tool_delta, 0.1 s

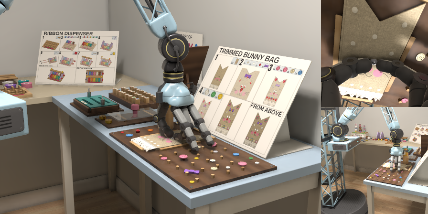R 40 414 1203, 1 100 -1, 67 -1 -74, 6, tips 0 -17 158, 30 121 161, 0 13 160, -30 116 164. Base. Camera 426, 0 26 97, 100 0 0

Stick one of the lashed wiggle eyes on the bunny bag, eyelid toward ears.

R500500500500500500505t500497500i500501500m500504500r500501499 B500500500
